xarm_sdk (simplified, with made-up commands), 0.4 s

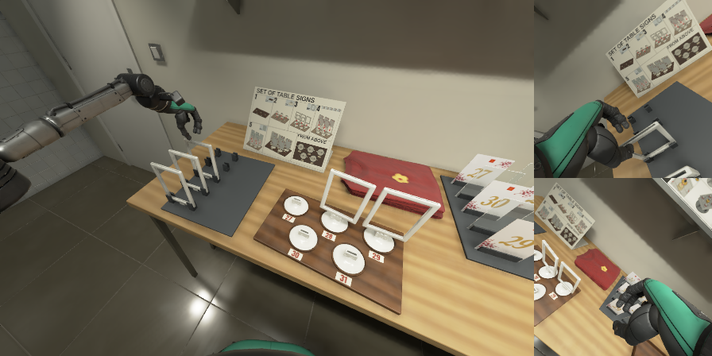R 239 -471 454, 1 0 -100, 98 -21 1, 22, tips 15 28 124, 24 65 125, 6 65 125, -10 40 66, -21 39 59. L 669 310 227, 5 -2 -100, -95 32 -5, 27, tips 15 -26 124, 24 -68 126, 6 -68 125, -10 -40 66, -21 -39 60. Base. Head 4 41. Camera 98 6 566, 73 6 -68, 8 -100 0
right.set_servo_cartesian([238.8, -471.0, 454.1, 179.5, -0.2, 77.8])
right.set_gripper_position(194)
right.move_thumb(14.7, 28.3, 123.9)
right.move_index(24.0, 65.0, 125.4)
right.move_middle(6.0, 65.4, 125.2)
right.move_ring(-9.9, 39.9, 65.8)
right.move_little(-21.4, 39.0, 59.3)
left.set_servo_cartesian([669.1, 310.5, 226.6, -176.9, 0.1, -108.5])
left.set_gripper_position(235)
left.move_thumb(14.8, -26.2, 124.3)
left.move_index(23.5, -67.7, 125.5)
left.move_middle(6.3, -67.9, 125.4)
left.move_ring(-9.8, -40.0, 65.7)
left.move_little(-21.0, -39.5, 59.7)
base.move(0.0, 0.0, 0.0)
head.move(4.3, 41.2)

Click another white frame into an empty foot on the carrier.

right.set_servo_cartesian([238.9, -471.2, 454.3, 179.5, -0.2, 77.8])
right.set_gripper_position(196)
right.move_thumb(14.7, 28.1, 124.0)
right.move_index(24.2, 65.0, 125.6)
right.move_middle(6.0, 65.6, 125.2)
right.move_little(-20.8, 38.9, 58.8)
left.set_servo_cartesian([672.8, 305.2, 194.1, -176.8, 0.3, -108.0])
left.set_gripper_position(148)
left.move_thumb(14.8, -31.2, 124.3)
left.move_index(23.5, -62.4, 125.5)
left.move_middle(6.3, -62.6, 125.4)
left.move_ring(-9.9, -40.1, 65.6)
left.move_little(-20.7, -39.5, 59.7)
base.move(-0.1, -0.1, 0.0)
